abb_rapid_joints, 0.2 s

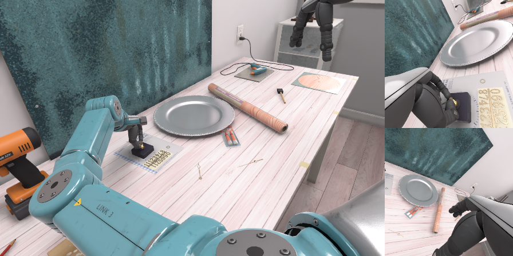R joints 140 22 -83 94 87 -96 71, 544 -58 1102, 0 0 -100, 100 0 0, 96, tips 15 -12 123, 21 106 124, 4 106 125. L joints 83 44 -57 59 76 -56 1, 721 354 783, -1 -17 -99, -99 15 -2, 0, tips 18 -36 106, 19 -57 108, 7 -44 64. Torso joints 147. Camera 57 296 1254, 83 -14 -54, -19 -98 -3
T_ROB_R: MoveAbsJ [139.9,21.9,-82.6,93.6,86.8,-96.1,71.3], vmax, fine, tool0;
T_ROB_R: g_MoveTo 96.0;
T_ROB_R: Set_thumb [15.0,-12.0,123.1];
T_ROB_R: Set_index [21.2,105.6,124.3];
T_ROB_R: Set_middle [4.0,106.3,125.3];
T_ROB_L: MoveAbsJ [82.6,44.1,-56.8,58.9,76.0,-56.0,1.2], vmax, fine, tool0;
T_ROB_L: g_MoveTo 0.0;
T_ROB_L: Set_thumb [17.8,-35.8,106.0];
T_ROB_L: Set_index [18.5,-56.6,107.7];
T_ROB_L: Set_middle [6.7,-44.5,64.4];
Set_torso [147.1];

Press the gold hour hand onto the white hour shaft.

T_ROB_L: MoveAbsJ [82.6,44.1,-56.8,58.8,76.0,-55.9,1.1], vmax, fine, tool0;
T_ROB_L: g_MoveTo 5.3;
T_ROB_L: Set_thumb [17.8,-31.9,106.0];
T_ROB_L: Set_index [17.8,-60.0,107.8];
T_ROB_L: Set_middle [6.7,-44.5,64.3];
